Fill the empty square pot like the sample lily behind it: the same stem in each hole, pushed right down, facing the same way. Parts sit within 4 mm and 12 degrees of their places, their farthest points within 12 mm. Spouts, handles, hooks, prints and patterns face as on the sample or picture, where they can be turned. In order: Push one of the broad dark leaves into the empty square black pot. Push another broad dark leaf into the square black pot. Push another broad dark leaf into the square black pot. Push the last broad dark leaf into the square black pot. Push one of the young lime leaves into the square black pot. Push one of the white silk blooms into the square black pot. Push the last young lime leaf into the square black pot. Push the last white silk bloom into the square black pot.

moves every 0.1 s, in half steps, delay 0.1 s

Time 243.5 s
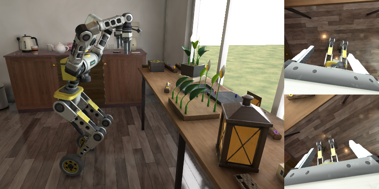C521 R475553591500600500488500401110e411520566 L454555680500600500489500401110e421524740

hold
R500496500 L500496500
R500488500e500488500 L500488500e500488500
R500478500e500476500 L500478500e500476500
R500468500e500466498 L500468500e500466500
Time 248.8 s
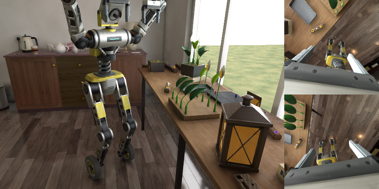C521 R465503513500600500421500438110e403470539 L512505591500600500422500437110e531473660

B508500439
B507499448
B505499461
B503500475
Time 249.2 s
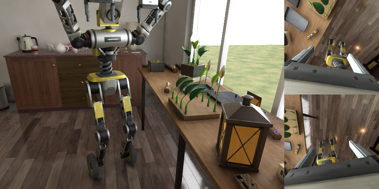C521 R447502507500600500412500453110e390470544 L507505575500600500412500452110e537473638

R502498502 B502500489
R504498501 L503500504
hold
hold
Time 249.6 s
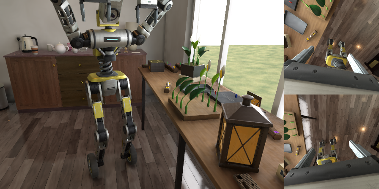C521 R444502506500600500410500455110e387470545 L506505573500600500411500455110e538473633

hold
hold
L495502497501498504500
L487504492499496508500
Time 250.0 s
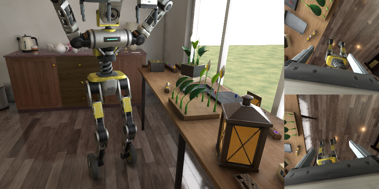C521 R444502506500600500411500455110e387470545 L506505573500600500411500454110e538474633

L478508485498494516500
L467510481497490523500
L458510476498486531500
L447508471502482538500
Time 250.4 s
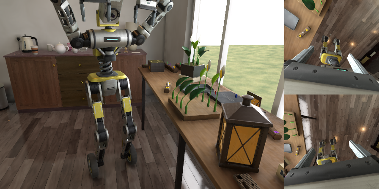C521 R444502506500600500410500455110e387470545 L500507569486599498415487449110e539475631

L441504466503476546500
L434498463506470552500
L429488460511466559500e527530474
L431476454518460566500e528536470
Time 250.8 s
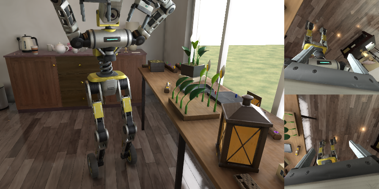C521 R444502506500600500410500455110e387470545 L487507562453588496435463434110e543478627

L436464447526456571500e528540470
L445452439534452578500e528542472
L459442429542446583500e529546474
L480436418553444585500e529550474
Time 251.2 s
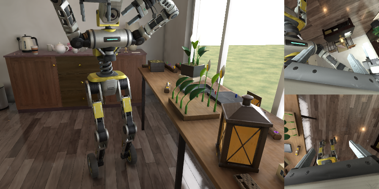C521 R444502506500600500410500455110e387470545 L474499550416554488485458410110e549486620

L502434405562444590500
L529436393568444595500
L554444387575446598500
L576456384579450600500e519554479
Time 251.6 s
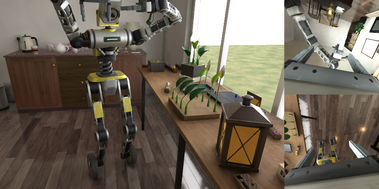C521 R444502506500600500410500455110e387469545 L476485529407503464537513408110e554496615

L592472384581454601500e515552478
L605494386584458603500e514550482
L614520394586460605500e510544484
L618550406586464607500
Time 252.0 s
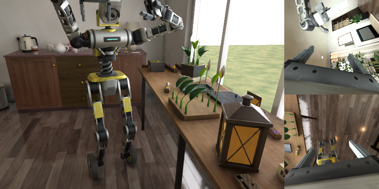C521 R444502506500600500410500455110e387469545 L496481504435476428521585452110e557507610

L615580419584464607500
L608608434584466605500
L592630452584466603500
L568644470581466597500
